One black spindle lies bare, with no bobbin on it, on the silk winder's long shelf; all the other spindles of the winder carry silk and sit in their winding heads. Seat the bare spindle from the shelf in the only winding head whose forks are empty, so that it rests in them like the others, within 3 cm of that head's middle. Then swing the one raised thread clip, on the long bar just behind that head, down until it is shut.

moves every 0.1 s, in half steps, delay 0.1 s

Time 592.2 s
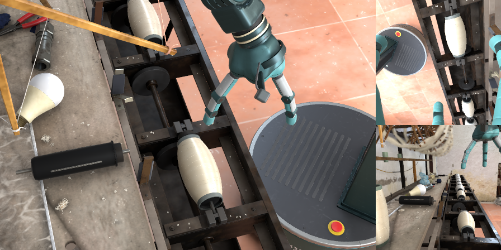C553 R538720429500600500412500547147t500416653i573542653m427542653e570672482

hold
R498500500500502500500t500506500i495497500m505497500
R494502499500506498500t500512500i490494500m510494500
R490504500500514498500t500511500i490494500m510494500
R484506500499520496500t500509500i491495500m509495500
R478508501499528494500t500506500i491495500m509495500
R473510500497532495500t500505500i491495500m509495500
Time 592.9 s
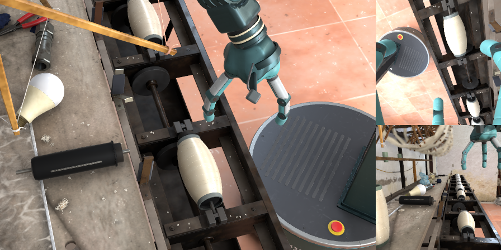C553 R535721429502600500418502557122t500430653i560535653m440535653e568672483

R471510499497534495500t500505500i491495500m509495500
R471510499496536493500t500507500i491495500m509495500
R471510499496536493500t500508500i497498500m503498500
R471510499497536495500t500508500i496498500m504498500
R473510498499536494500t500508500
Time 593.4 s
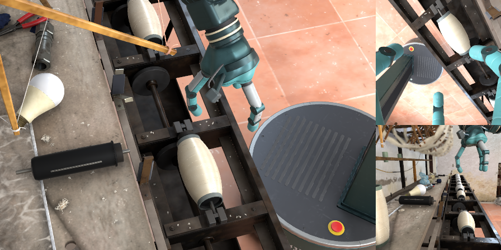C553 R528724428508600496438508578099t500439653i549528653m451528653e565671485

R471510499497536495500t500506499i485491498m515491498
R471510501495534495500t500498500i498499500m502499500
R471512501495534495500t500501500
R473512500495536495500
R473510498495536497500t500502500
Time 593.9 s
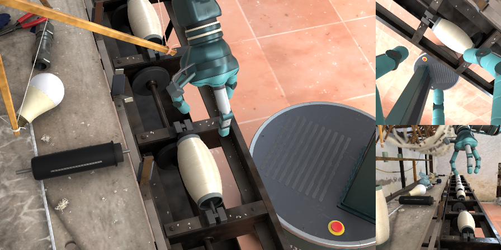C553 R521726428511599490467513593087t500444653i543525653m457525653e563671488

R473510498493536498500
R471510501493536498500
R471512501493536498500
R473512500493534498500
R475510500495532497500
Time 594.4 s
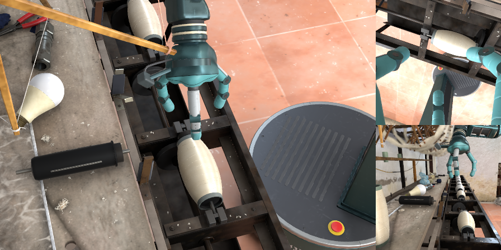C553 R513729427509598481500519598089t500446653i545526653m455526653e563673491

R477508499495528497500
R484506500496522499500
R490506500498516499500
R494504501
R496500501500504500500
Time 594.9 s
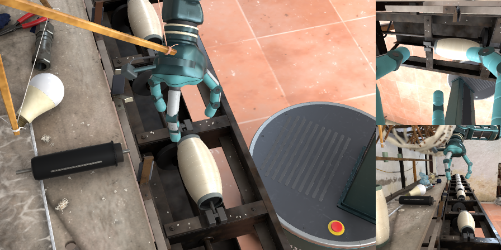C553 R508732427507597475523523595089t500446653i546526653m454526653e564675492

hold
hold
hold
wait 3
Re500510500
hold
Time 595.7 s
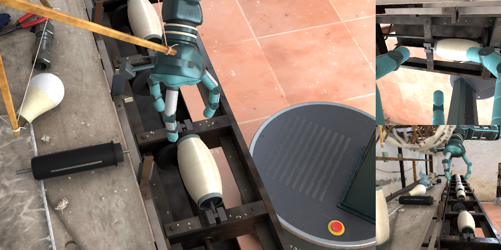C553 R507732427506597475525523594089t500446653i546526653m454526653e564675493

Re502516500
R500498500e500518500
Re500520500
Re500520500
Re500522500
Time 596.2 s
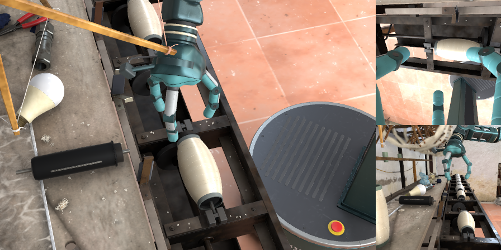C553 R507732427506597475525523594089t500446653i546526653m454526653e564679493

Re500524500
R500498500e498524499
Re498526499
Re498528499
Re498528499
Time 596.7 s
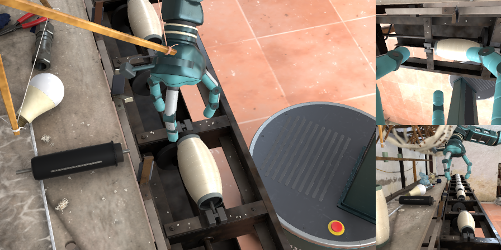C553 R507731427506597475525523594089t500446653i546526653m454526653e564687492

Re495530497
Re495532497
Re495532495
R500498500e493532496
Re493532496
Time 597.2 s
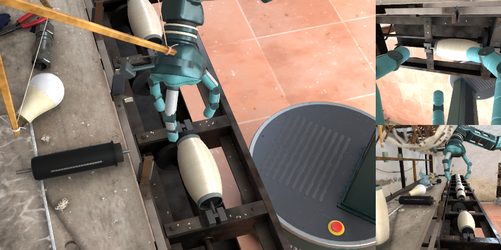C553 R507731427506597475525523594089t500446653i546526653m454526653e563695492

Re490532494
Re490532494
Re490532494
Re490530494
Re488528493
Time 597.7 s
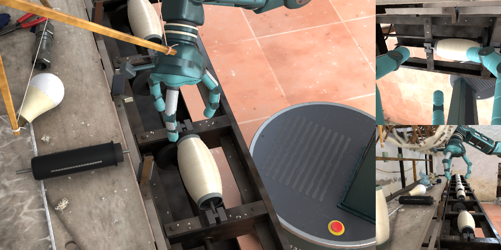C553 R507731427506597475525523594089t500446653i546526653m454526653e561704490

Re488528493
Re488528493
Re488526493
Re488526493
Re488524493
